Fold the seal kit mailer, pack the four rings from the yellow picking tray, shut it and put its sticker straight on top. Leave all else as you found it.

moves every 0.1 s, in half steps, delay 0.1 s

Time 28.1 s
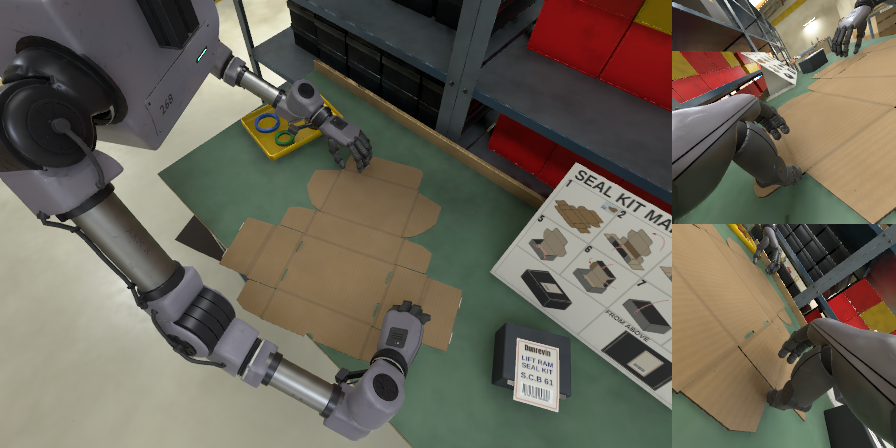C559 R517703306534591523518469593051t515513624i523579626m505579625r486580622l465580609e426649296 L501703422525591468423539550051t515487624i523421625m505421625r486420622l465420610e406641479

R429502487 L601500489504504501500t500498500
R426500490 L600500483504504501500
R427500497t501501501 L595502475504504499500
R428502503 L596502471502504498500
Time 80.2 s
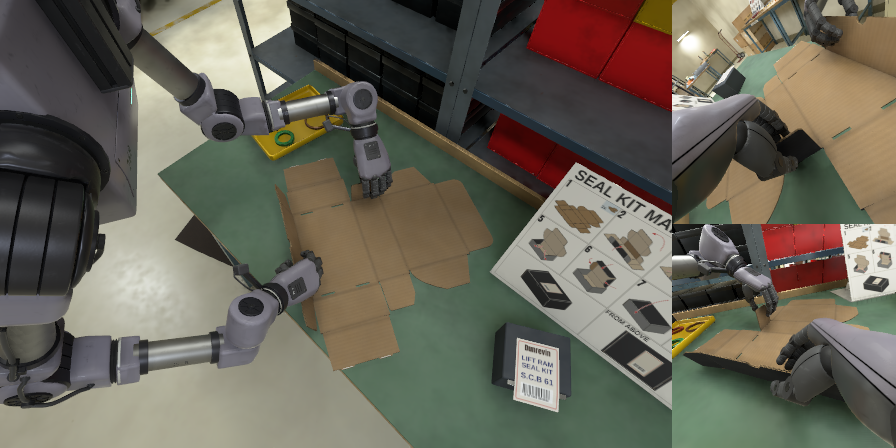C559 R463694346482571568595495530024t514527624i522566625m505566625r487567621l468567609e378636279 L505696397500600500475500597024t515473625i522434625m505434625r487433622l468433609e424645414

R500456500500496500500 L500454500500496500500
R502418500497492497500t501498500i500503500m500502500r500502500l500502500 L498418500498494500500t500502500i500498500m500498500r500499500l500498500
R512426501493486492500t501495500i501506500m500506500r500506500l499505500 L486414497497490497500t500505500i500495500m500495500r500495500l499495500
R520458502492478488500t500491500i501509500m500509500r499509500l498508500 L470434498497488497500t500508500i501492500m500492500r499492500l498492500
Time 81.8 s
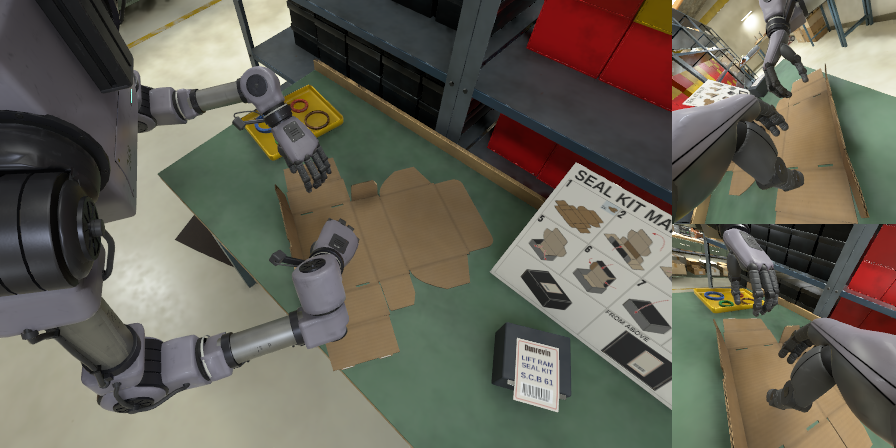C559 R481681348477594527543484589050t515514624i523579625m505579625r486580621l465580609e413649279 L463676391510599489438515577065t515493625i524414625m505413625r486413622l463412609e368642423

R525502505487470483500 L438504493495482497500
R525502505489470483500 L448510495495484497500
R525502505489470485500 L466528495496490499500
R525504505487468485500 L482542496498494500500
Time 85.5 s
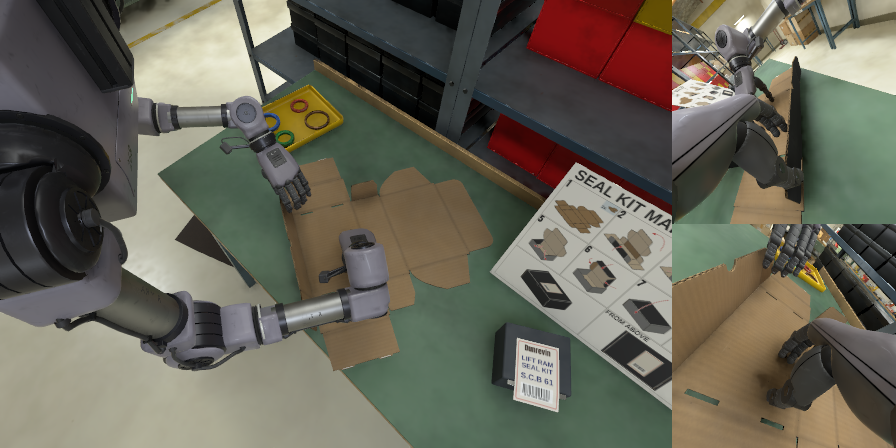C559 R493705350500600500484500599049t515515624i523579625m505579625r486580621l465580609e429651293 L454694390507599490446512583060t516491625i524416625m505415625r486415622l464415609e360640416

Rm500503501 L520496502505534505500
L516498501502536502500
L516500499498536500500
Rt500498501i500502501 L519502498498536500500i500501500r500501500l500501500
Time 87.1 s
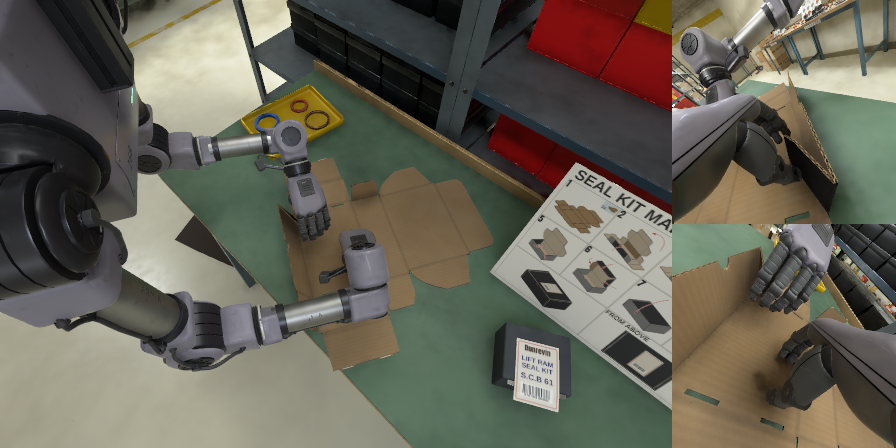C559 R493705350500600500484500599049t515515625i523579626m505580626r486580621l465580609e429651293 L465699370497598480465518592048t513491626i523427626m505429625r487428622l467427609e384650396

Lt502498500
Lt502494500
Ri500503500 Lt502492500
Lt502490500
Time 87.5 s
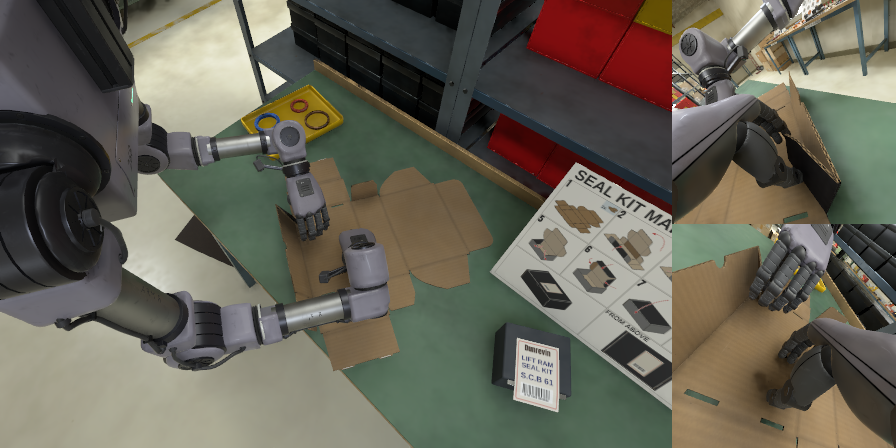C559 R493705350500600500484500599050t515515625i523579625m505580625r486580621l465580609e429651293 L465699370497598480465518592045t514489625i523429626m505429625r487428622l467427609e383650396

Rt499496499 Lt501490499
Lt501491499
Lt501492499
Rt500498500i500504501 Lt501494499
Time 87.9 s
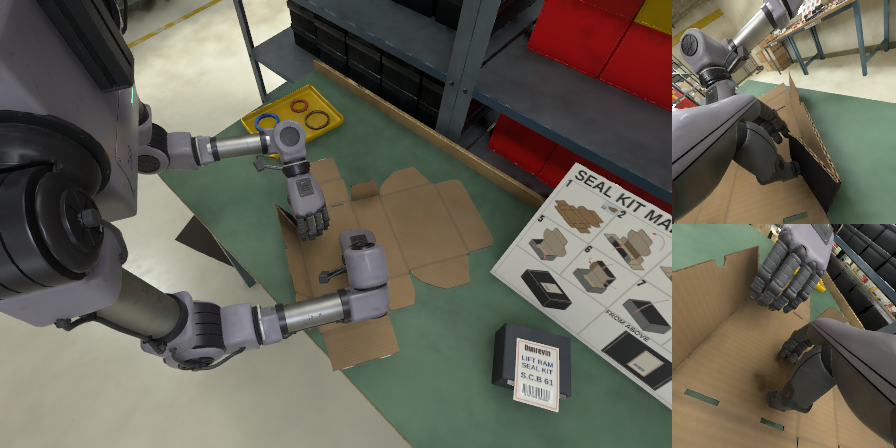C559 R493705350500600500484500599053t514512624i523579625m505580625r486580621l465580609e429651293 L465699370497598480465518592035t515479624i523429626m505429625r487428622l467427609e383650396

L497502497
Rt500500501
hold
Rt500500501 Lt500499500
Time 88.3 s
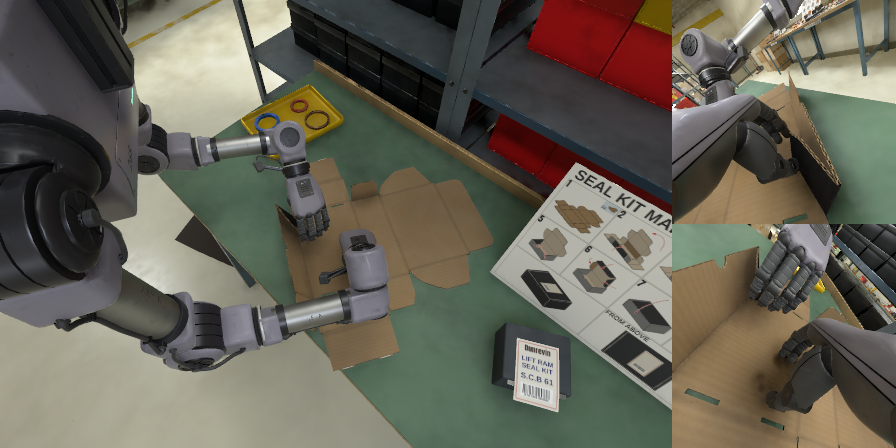C559 R493705350500600500484500599052t514512624i523579625m505580625r486580621l465580609e429651293 L465699370497598480465518592032t516476624i523429626m505429625r487428622l467427609e383650396

Rt501500500m500502501
Rt501504500i500499500m500500501 L498494500t500500501
Rt501509499i500496500m500498500 L498458500504500501500
Rt501515498i499493499m500496499 L498422500506500499500t500503501i500499500m500499500r500498500l500499500
Rt501514498 L509418504508500500500t500507500i500495500m500495500r500495500l499496500
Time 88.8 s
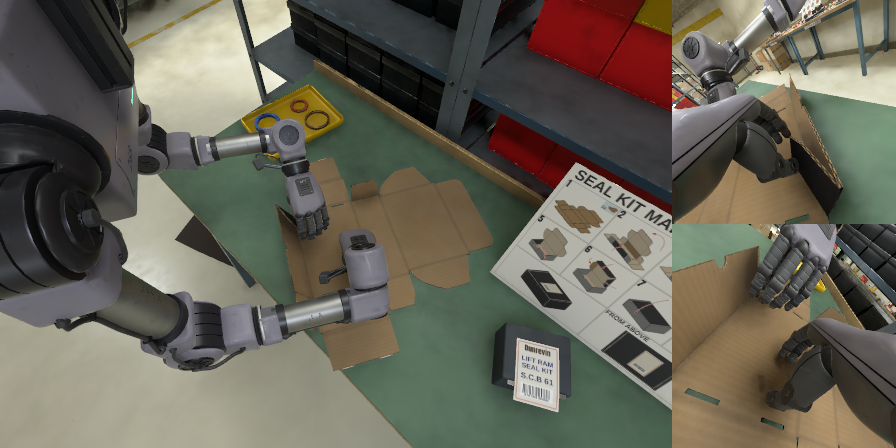C559 R493705350500600500484500599051t515514624i523579625m505580625r486580621l465580609e429651293 L465693370497598482465516592033t515476625i523429626m505428625r487428622l467427609e383650395

R493514494t501510499i500495500m500497500 L525434509508502500500t500511500i501492500m500492500r499492500l498493500
R495478493498502500500t501502500i500497500 L542464515508502500500t500508500
R495434493500506500500t500491502i500500501m500502501r500499500l500499500 L553488520510502500500
R500402498502508498500t499489501i500504500m500503500r500500501l500499500 L561500521511502498500t500501500
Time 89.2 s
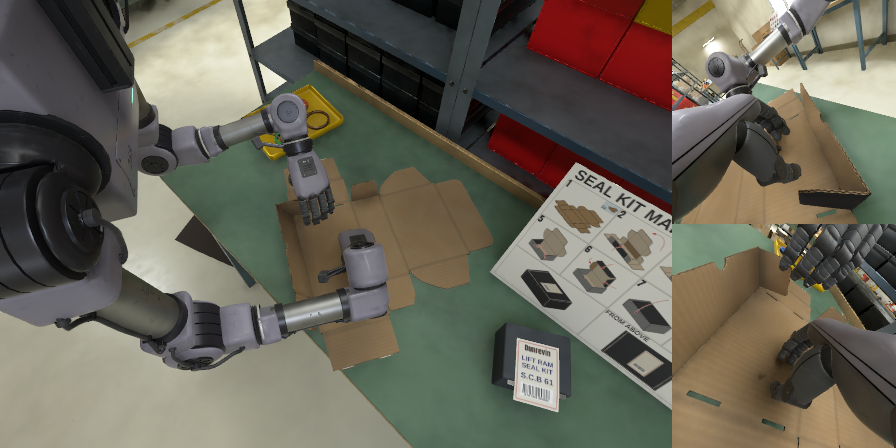C559 R493704349500600500485500599036t516525623i523575625m505577625r486580621l465580609e429651293 L470681372497599488466511593049t515485625i523422626m505422625r486421622l465421610e390651396

R500400498502508498500t499494501i500502500m500501500r500498500l500498500 L564504524511500498500
R488408487504510501500t500495500i500503500m500503500r500502500l500502500 L555522522511500498500
R473426474508514502500t500494500i501506500m500506500r500505500l499506500 L540542515511502498500
R449454450512522501500t500491500i501509500m500508500r499509500l498508500 L521564507509502498500
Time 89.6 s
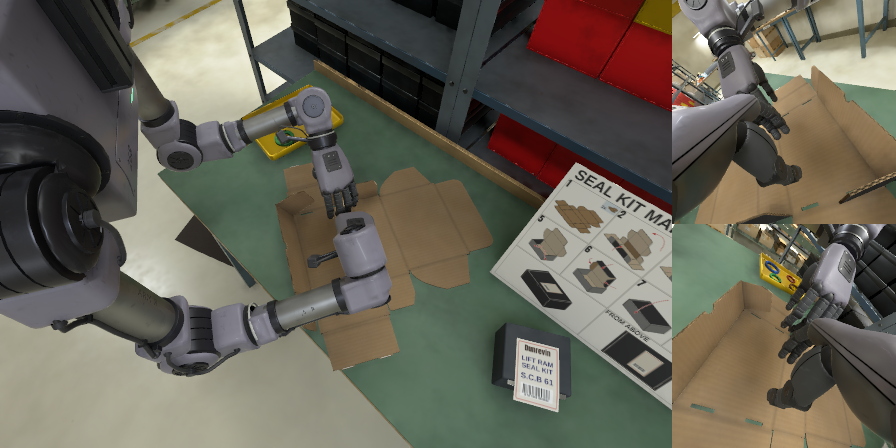C559 R491681347501600503493497600050t515515624i523579625m505580625r486580622l465580609e426651287 L484684378498600496467503594051t515486625i523421626m505420625r486420622l465420609e404651398

R433482432514528501500 L506578501507500497500
R424496424516528501500 L497574497505500497500
R428498427516528499500r500501500 L496558499504500499500
R431504430515528499500 L500544500
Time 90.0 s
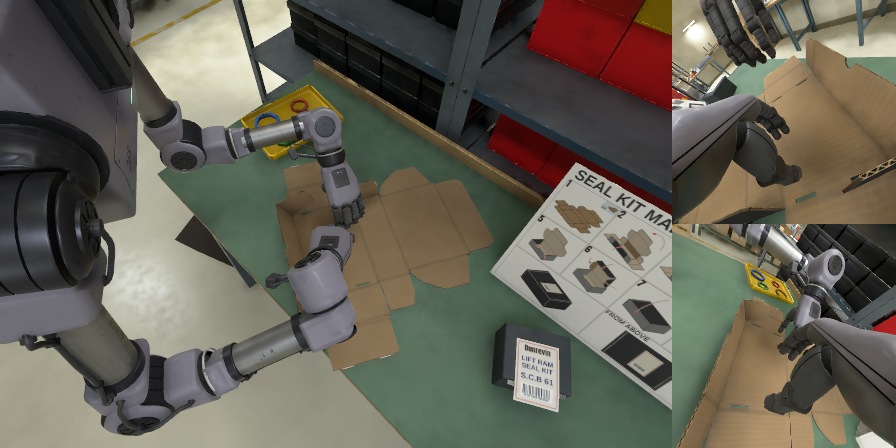C559 R477676334503599513513487598065t515507624i524587625m505586625r486587622l464587609e407643259 L486699379499600501468499595051t515486625i523421626m505420625r486420622l465420609e404651397

R437514440515524499500 L498534500
R461530463510516500500 L496528501
R484542486504510499500 L493524503
R498532500 L491522504
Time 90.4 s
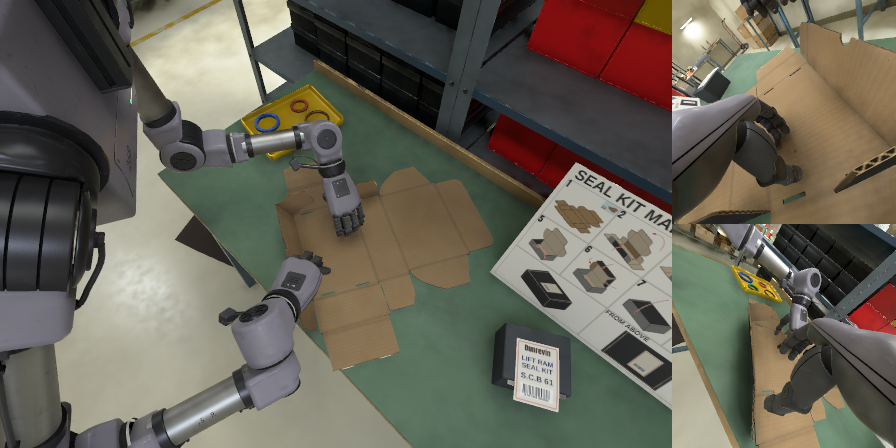C559 R467680323506598521527478594066t515506624i524587625m505587625r486587622l464587609e395632246 L486705378499600500467499594050t515486625i523422625m505421625r486420622l465420609e403651397

R498512500 L491522504
hold
hold
Lt500501500
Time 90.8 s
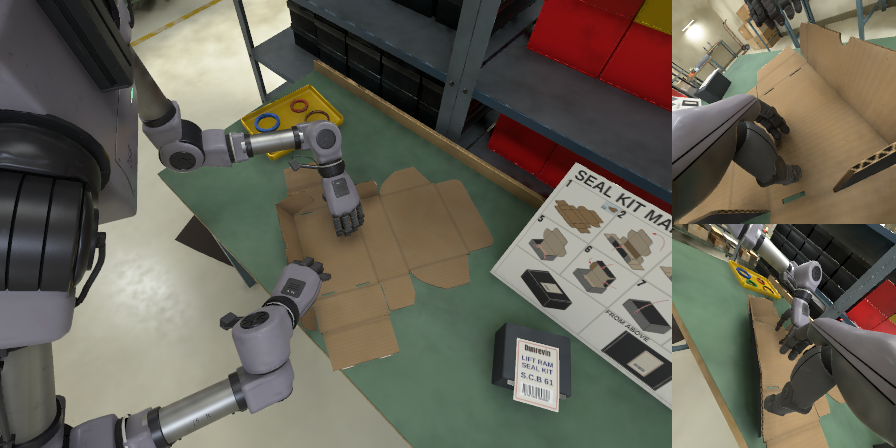C559 R467683324507598521528478593066t515506624i524587625m505587625r486587622l464587609e394632247 L486705378500600500467500595050t515485624i523421625m505421625r486420622l465420609e403651398

hold
Lm500500501
R496500499
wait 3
R495524497504498499500
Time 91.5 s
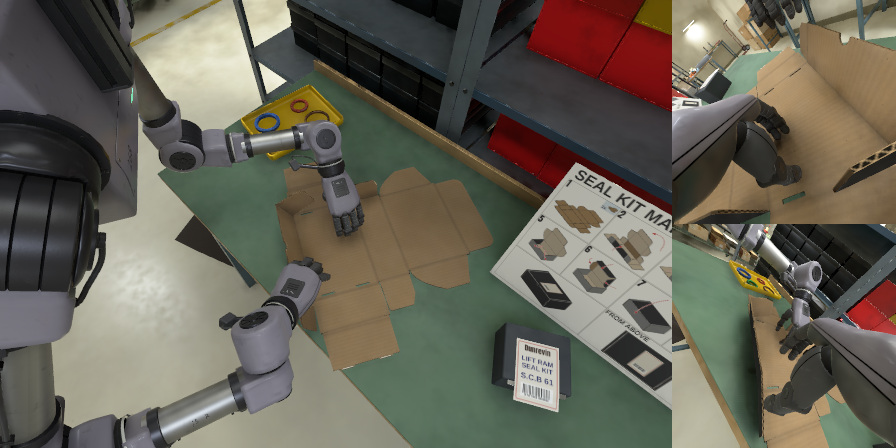C559 R467683323507598521528478593066t515506624i524587625m505587625r486587622l464587609e394632247 L486705378500600500467500595050t515485624i523421625m505421625r486420622l465420609e403651398

R491546496509496498500t500501500i500499500r500499500
R492554500504492499500
R496548501498488502500t500502500i500498500m500498500r500498500l500498500
R503530503491480502500t500504500i500497500m500499500r500498500
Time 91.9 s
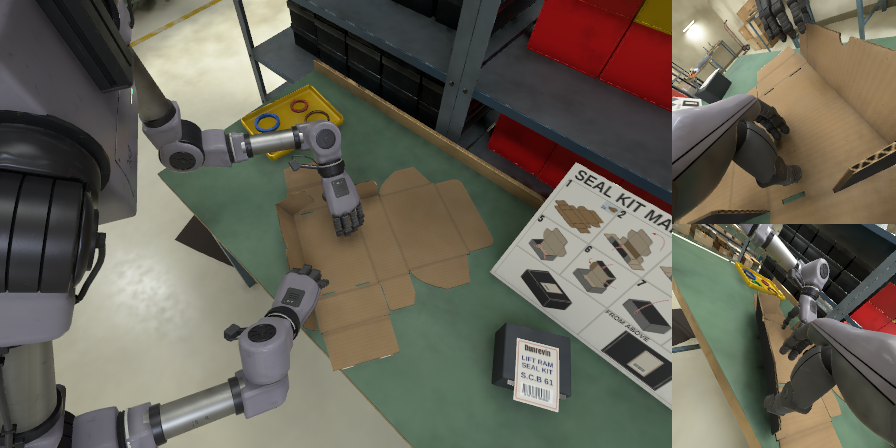C559 R466693323506597524523475594064t515507624i524586625m505586625r486586622l464587609e393635253 L486705378500600500467500595050t515485624i523421625m505421625r486420622l465420609e403651398

R509508504485472503500t500501500i500499500r500499500l500499500 Lt499501500
R528494510479472504500
R542490515477474503500
R536492514484472501500
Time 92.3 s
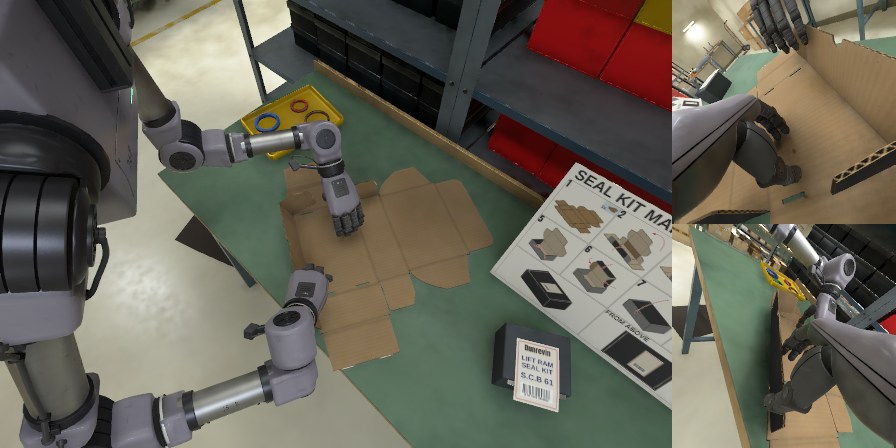C559 R471694325501599511503489599062t515508624i524585625m505586625r486585622l464586609e404642258 L486705378500600500467500594050t515486624i523421625m505421625r486420622l465420609e403651398

R523496509494468501500t500501500m500499500
R515498507500464502500
R514498509500462500500t499502500i500499500r500499500l500499500 Li500500501m500499502
R516500512502464500500t499504500i500497500m500499500
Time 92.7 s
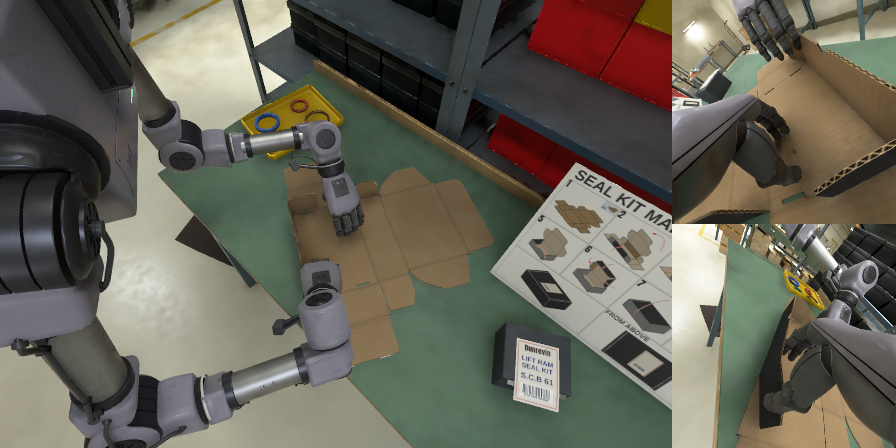C559 R475693327498600508477492597061t516509624i524585625m505585625r486585622l464585609e415646265 L486705378500600500467500594050t515486624i523421625m505421625r486420622l465420609e403651398

R519504516506466501500t499513499i499492500m500497500r501494500l501494500
R526508530503478503500t500525496i499486499m500493499
R527512545501494504500t502537491i499481497m500490498 Lt499501501m500499501
R516516557504512509500t502532491i499485498r500498500 Li500499500
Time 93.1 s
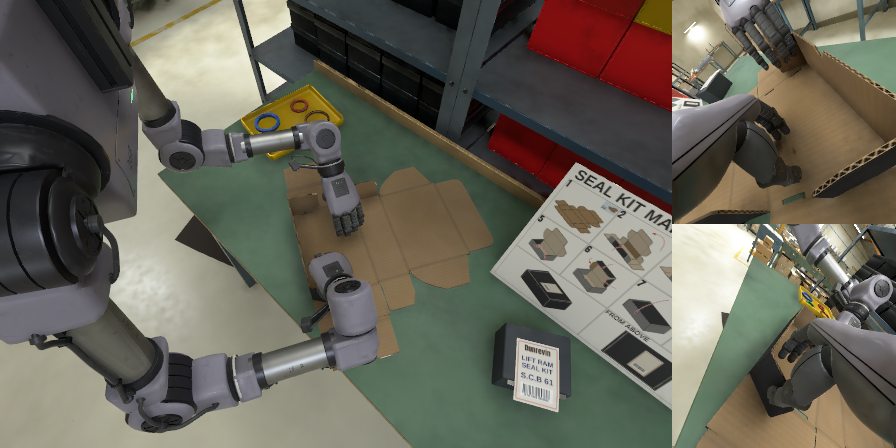C559 R480695333495599510462489592030t517530622i523571624m505578624r486580622l465580609e424650275 L486705378500600499467501594050t515486624i523421626m505421626r486420622l465420609e403651398

R496516558506522511500t502524492i499485497m500487499r500498500l500498500 Li500499500
R476516554506526511500t500506499i499492499r501494500l501495500 Lm500499501
R459514547502526511500t497471509i501509503m500498502r501493500l501493500 Li500499500
R454510533500522508500t498465508i501513503
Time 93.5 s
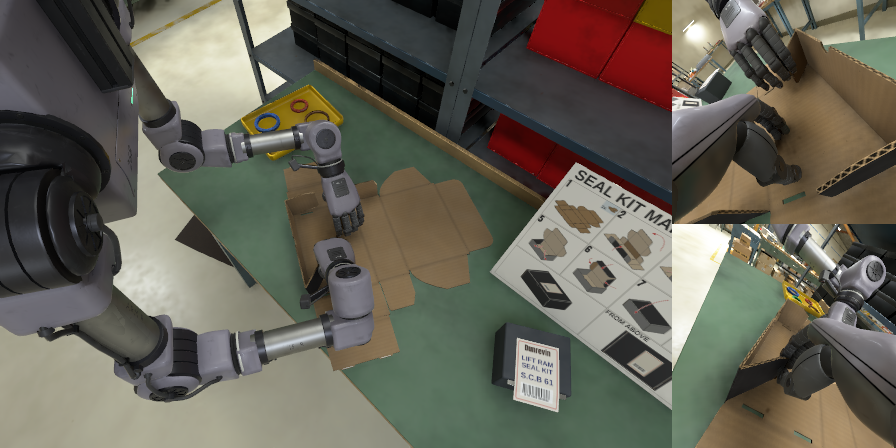C559 R476698344488598515480483597007t516542619i522562623m505567624r487575622l466575609e419650284 L486705378500600500467500594050t515486625i523421626m505421625r486420622l465420609e403651398

R455506519501516504500t499465506i501513503 Lm500498501
R470504506t500478501i500504500
R489500502t500489500i500499500m500501500
Rt501497500 Lt500502500
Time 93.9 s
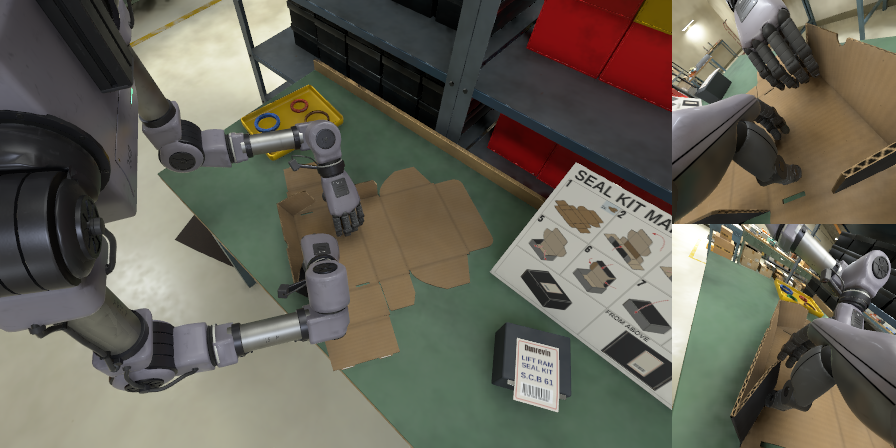C559 R471699347488598516488483598050t514507625i523572625m505571625r487572622l467572609e411650285 L486705378500600501467499594050t515485625i523421625m505420625r486420622l465420609e403651397

Rt501503500i500499500
Rt501507500
Rt501510500 Lt499502499
Rt501511499
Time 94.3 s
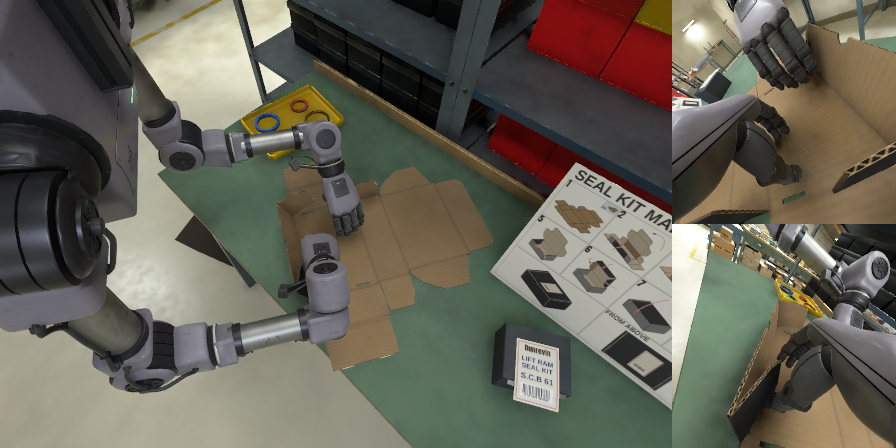C559 R471699347488598516487483598045t514511625i523571625m505571625r487572622l467572609e411650285 L486705378500600500467500594050t515485624i523421625m505421625r486420622l465420609e403651398

Rt502511499
Rt502509499
Rt501508499
R496502499
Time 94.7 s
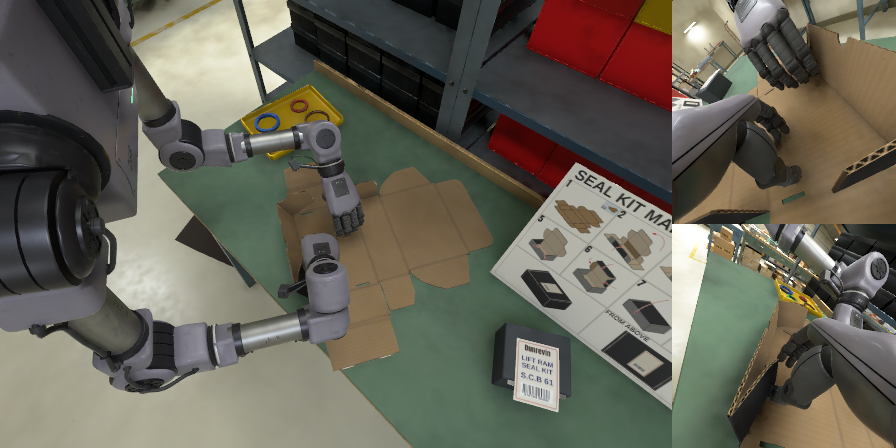C559 R471699347488598516487483598035t515522624i523571625m505571625r487572622l467572609e411650285 L486705378500600499467501594050t515486624i523421625m505421625r486420622l465420609e403651398

Rt501504500 Lt499502501
Li500499500
R498502502
Rt500501500
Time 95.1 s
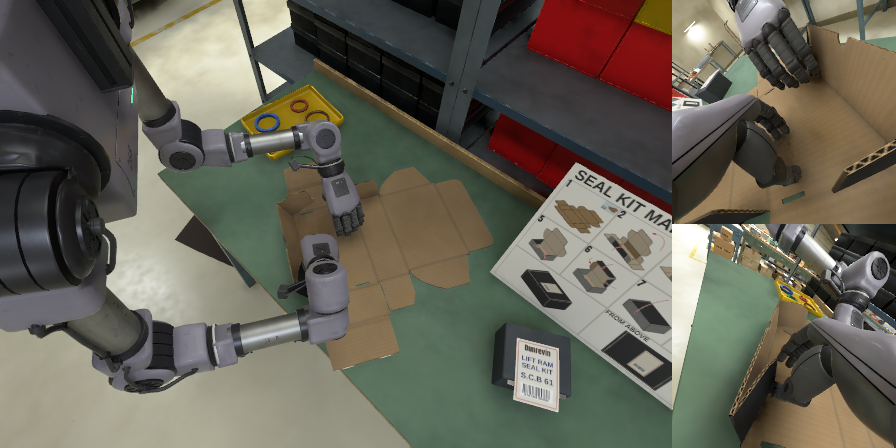C559 R470699347488598516487483598032t516525624i523571625m505571625r487572622l467572609e411650285 L486705378500600500467500594050t515486624i523421625m505421625r486420622l465420609e403651398

Rt500499500
R498494500
R498456500504502501500
R498418498506502501500t500498500i500501500m500501500r500501500l500501500
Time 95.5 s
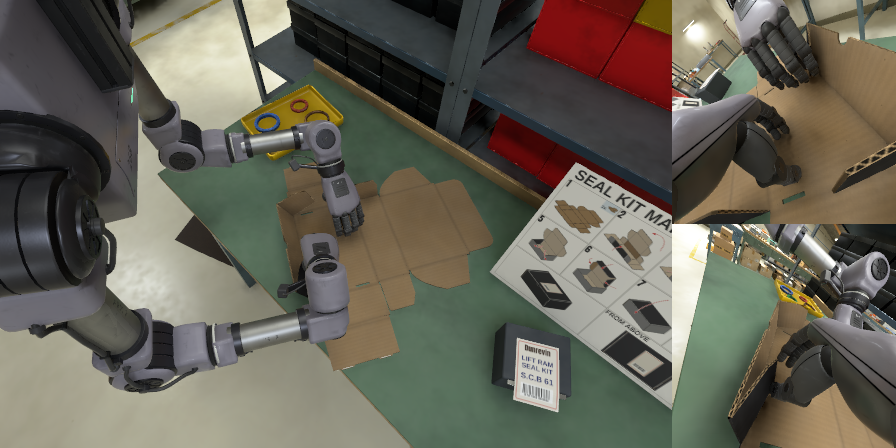C559 R470697347488598516488482598032t515524624i523571625m505571625r487572622l467572609e411650285 L486705378500600500467500594050t515485624i523421625m505421625r486420622l465420609e403651398

R506404493508502500500t500493500i500505500m500505500r500504500l499504500
R517410487513502499500t500489500i501508500m500508500r499507500l498507500 Li500499501m500498502
R545440471518502500500t500491500
R575472457525504499500t500496500l499504500 Lt500503501
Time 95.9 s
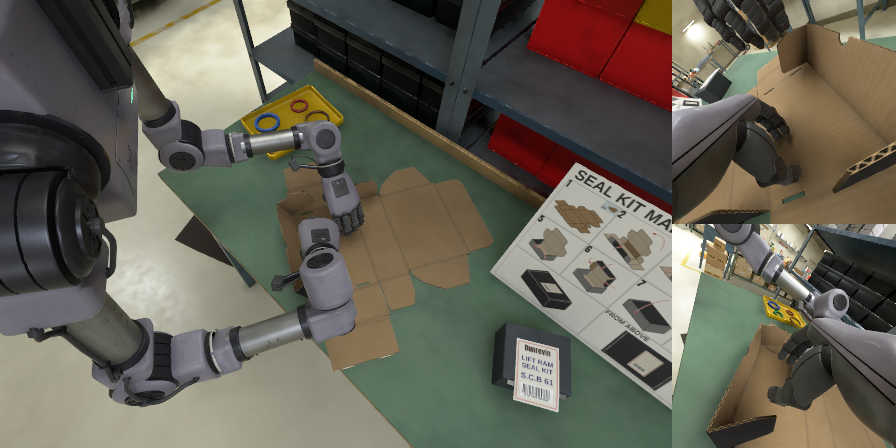C559 R475677345489596526489472596049t515515624i523578626m505578625r486578622l465579609e416649277 L486705379500600500467500594050t515485624i523421626m505420625r486420622l465420609e403651398

R591488448529504500500i500501500
R591494446529504500500r500501500
R591496446527506498500 Li500499500
R591496446527506498500 Lm500498501
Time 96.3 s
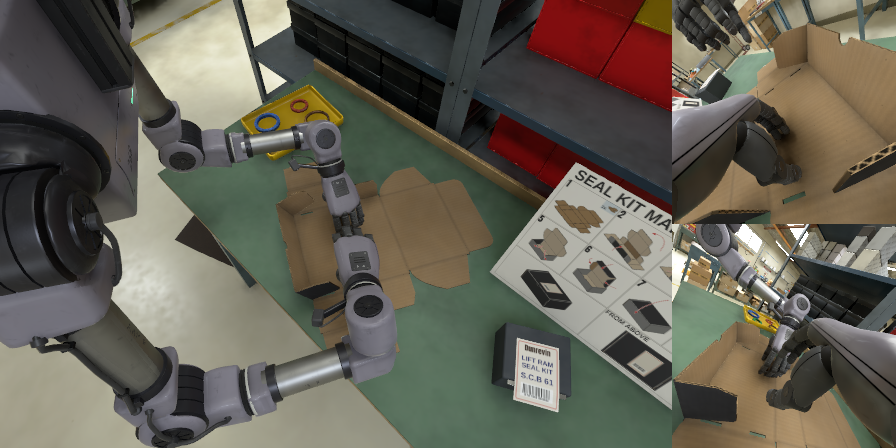C559 R495674334490588547492453588050t515514624i523579626m505580625r486579622l465580610e432647265 L486705378500600500467500594050t515485625i523421626m505421626r486420622l465420609e403651398

R589496447527506498500
R589502449525506497500 Lt499503500
R575526457523504497500
R556552469521504498500
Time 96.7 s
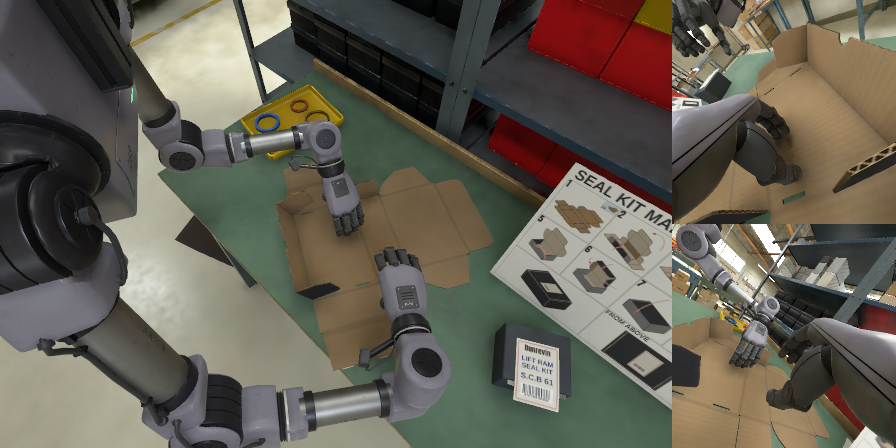C559 R514675324493577564494436577050t515514624i523579626m505580625r486580622l465580610e446644263 L486705378500600500467500594050t515486625i523421625m505421625r486420622l465420609e403651397

R528574484515504499500 Lt499503499
R507584495506502499500
R498578500504502499500 Lm500497501
R498562500
